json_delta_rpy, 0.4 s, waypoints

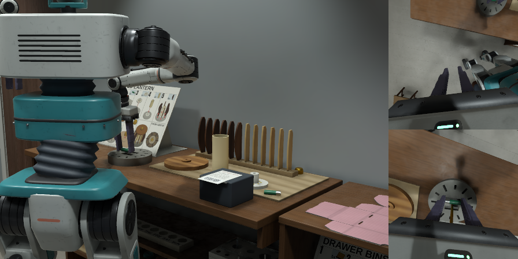R 498 -27 56, 11 -5 -99, 43 90 0, 49. L 299 299 309, 0 0 -100, -26 -97 0, 30. Base. Camera -1257 -539 482, 97 14 -19, 14 -99 0

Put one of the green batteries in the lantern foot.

{"right": {"position": {"x": 0.0, "y": 0.0, "z": -6.0}, "rotation": {"roll": 0.1, "pitch": 0.2, "yaw": 0.2}, "grip": 0.31}, "left": {"position": {"x": 0.7, "y": -0.6, "z": 0.1}}, "base": {"forward": -0.1, "left": 0.0, "turn_left": 0.0}}
